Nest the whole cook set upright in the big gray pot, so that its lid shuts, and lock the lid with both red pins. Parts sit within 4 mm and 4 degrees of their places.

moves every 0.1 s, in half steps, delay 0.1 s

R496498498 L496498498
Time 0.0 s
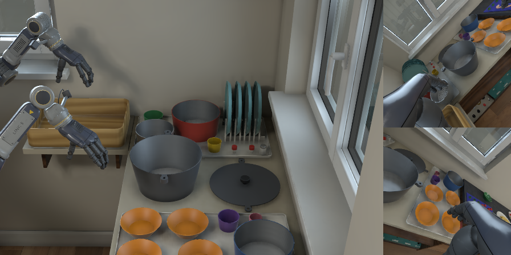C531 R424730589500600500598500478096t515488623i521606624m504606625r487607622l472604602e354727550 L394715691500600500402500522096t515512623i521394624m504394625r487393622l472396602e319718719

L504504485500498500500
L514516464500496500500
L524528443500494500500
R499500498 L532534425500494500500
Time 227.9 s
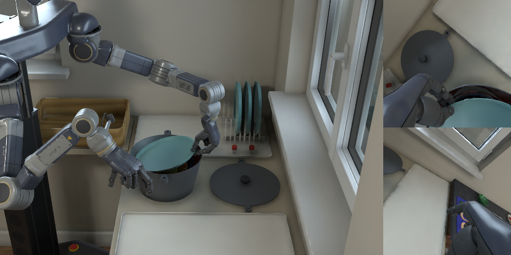C531 R459735562500600500597500474096t515487623i524606624m506606625r490540566l479539560e376734551 L507758645436576512425435509000t515460624i524448626m506447624r490457556l478458551e475711706

Lt500502500i500497500
Lm500498500
Li499499499
Lt500500499
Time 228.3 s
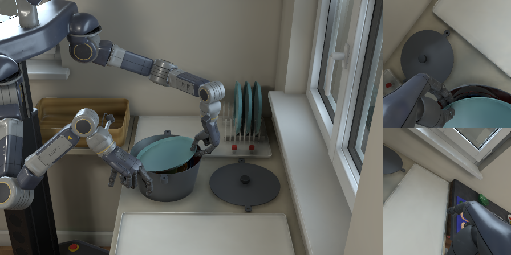C531 R459735562500600500597500474096t515487623i524606624m506606625r490540566l479539560e376734551 L507758645435575512425434509005t515463624i524443626m506442625r490457556l478458551e475711706

Lm500501499
hold
Li500501500
hold
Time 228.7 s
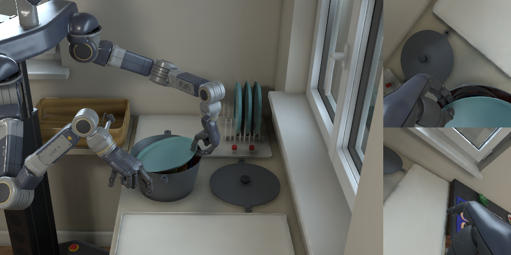C531 R459735562500600500597500474096t515487623i524606624m506606625r490540566l479539560e376734551 L507758645435575512425434509005t515462623i523443625m506443624r490457556l478458551e475711706

L500498500i500502500
L504496499
L511492498
L515486497499500498500
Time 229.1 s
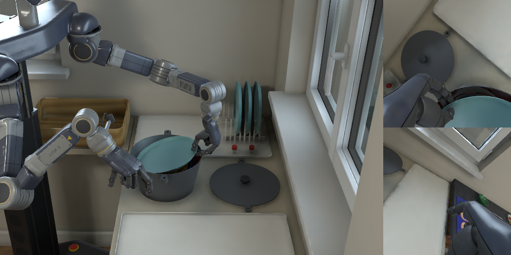C531 R459735562500600500597500474096t515487623i524606624m506606625r490540566l479539560e376734551 L508757645435575512425434509004t515462623i523444625m506443624r490457556l478458551e476710705

L516470499
L513454498499500496500i500501499e511468495
L494456502497500485500t500501501i500498500m500500501r500502502l500501502
L471470507495500472500m500499501r500501504l500501503
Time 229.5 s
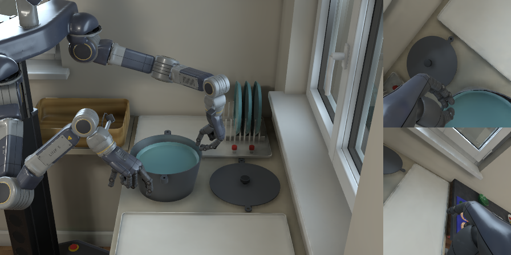C531 R459735561500600500597500474096t515487623i524606624m506606625r490540566l479539560e376734551 L511750644438577512423437510004t515462623i523445625m506443624r490457556l478458551e477706704

L457480512492502464500t500502501r500503505l501502505
L452486511491502462500i500499500r500501506l500501503
L451488509492502464500m500499500
L451488506492504464500r500499503l500500502
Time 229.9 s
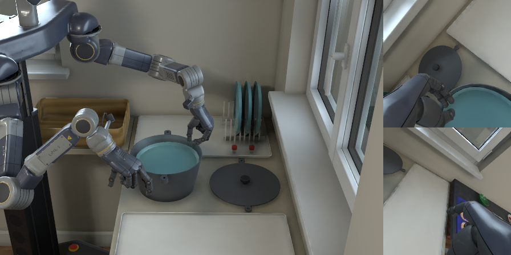C531 R459735562500600500597500474096t515487623i524606624m506606625r490540566l479539560e376734551 L502747646464593507408463514007t514464624i523442625m506442625r490460563l478460556e472712718

L454490507494504466500r500500502e480516538
L458490506493502468500t501504500i500496500m500496500r500500502e483512531
L466492506495502475500t501505500i500495500m500495500l500500501e486510522
L475494505496502483500r500500501l500500501e488508515
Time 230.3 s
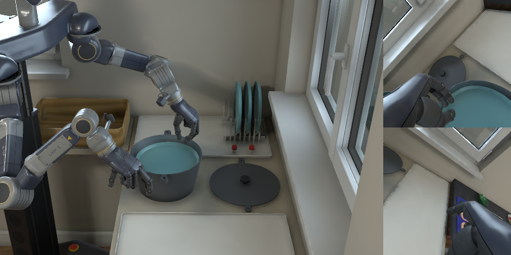C531 R459735562500600500597500474096t515487623i524606624m506606625r490540566l479539560e376734551 L495745647487599503402487517014t515467624i523439625m506439625r490460565l478460558e468715725

L485498503497500492500
hold
Ll501501501
hold
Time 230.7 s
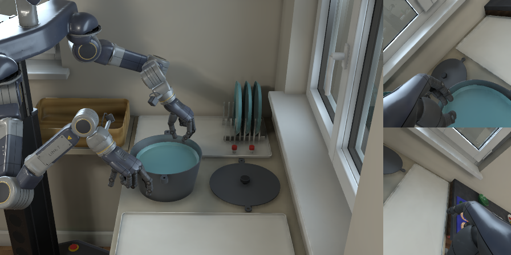C531 R459735562500600500597500474096t515487623i524606624m506606625r490540566l479539560e376734551 L493745648491600501402491517017t515469624i523437625m506437625r490460566l478460559e467716727

hold
hold
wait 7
Le494520492
Le481546479
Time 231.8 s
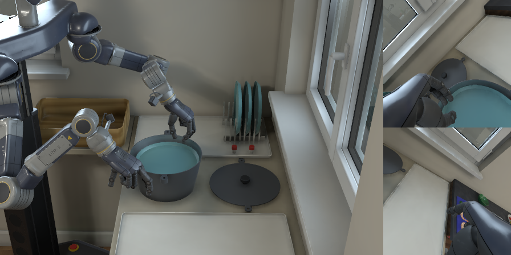C531 R459735562500600500597500474096t515487623i524606624m506606625r490540566l479539560e376734551 L493745648491600501402491517018t515469624i523437625m506437625r490460566l479461559e467716726

L497498499e473560470
L498498501501500497500e470558467
Le471556464
L498498501500500500500e469552461
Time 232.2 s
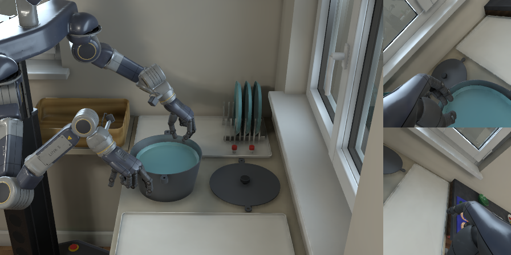C531 R459735562500600500597500474096t515487623i524606624m506606625r490540566l479539560e376734551 L493745648492600501402491517018t515469624i523437625m506437625r490460566l479461559e462727721

L497500502e473540467
Le486520483
hold
hold
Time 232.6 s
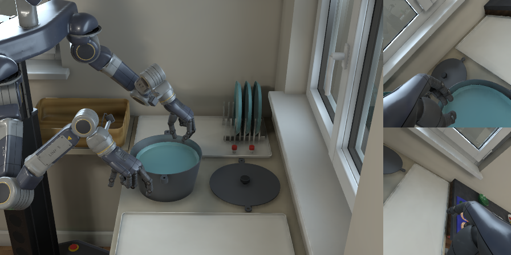C531 R459735562500600500597500474096t515487623i524606624m506606625r490540566l479539560e376734551 L493745648491600501402491517018t515469624i523437625m506437625r490460566l479461559e456736715

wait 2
L511496524500498493500
L524492554498498487500
L536490577498496482500
L543488592500494478500e448514559
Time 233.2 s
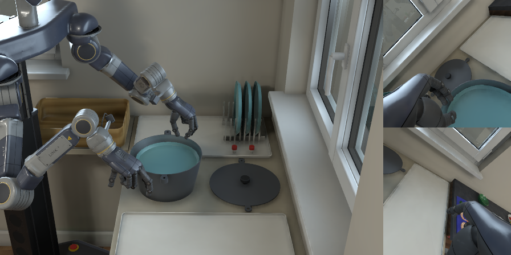C531 R459735561500600500597500474096t515487623i524606624m506606625r490540566l479539560e376734551 L497744655498600501401498516018t515469624i523437625m506437625r490460566l479461559e451738722

L546486597499494477500e441514559
L547488598498496475500e433518550
L547488598498496475500e430520540
L547486598499494477500e434516530
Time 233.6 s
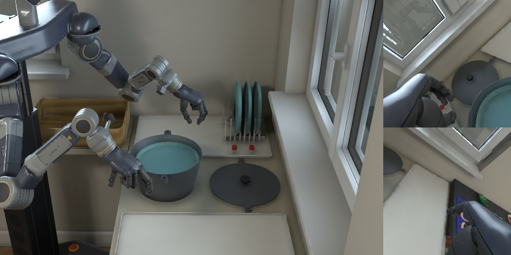C531 R459735562500600500597500474096t515487623i524606624m506606625r490540566l479539560e376734551 L507742673513599500402513513018t515469624i523437625m506437625r490460566l479461559e441740731

L546488597499494477500e437514521
L546490597499494474500e442514515
L547490598499494474500
L547488598499494477500
